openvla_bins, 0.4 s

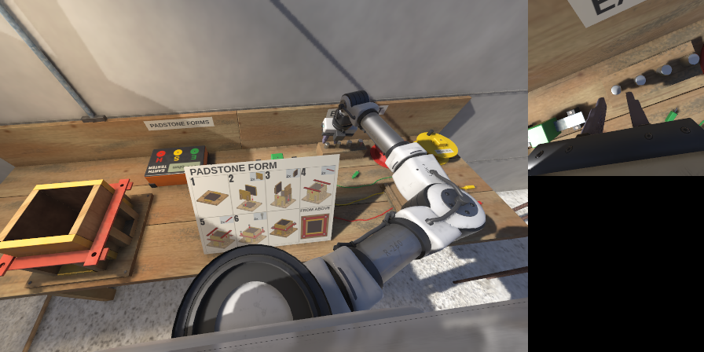R 270 -146 777, 1 31 95, 100 4 -3, 35. Base. Camera 647, 0 -60 -80

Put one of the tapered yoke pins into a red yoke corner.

129 135 154 130 128 128 81 128 128 128
